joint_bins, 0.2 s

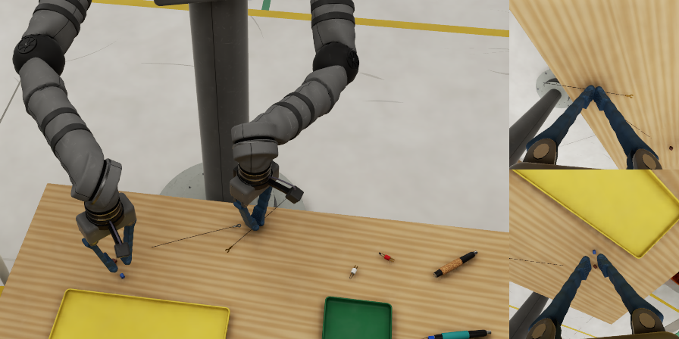R joints 74 28 -72 54 -142 109 -39, 683 -279 54, 0 0 -100, 47 -88 0, 14. L joints 56 0 -48 64 89 -132 -49, 605 5 20, -1 0 -100, 63 -78 0, 0. Camera 1490 -120 1253, -64 9 -77, 14 99 0

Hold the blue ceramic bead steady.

128 128 128 128 128 128 128 29 137 116 128 101 115 144 111 1
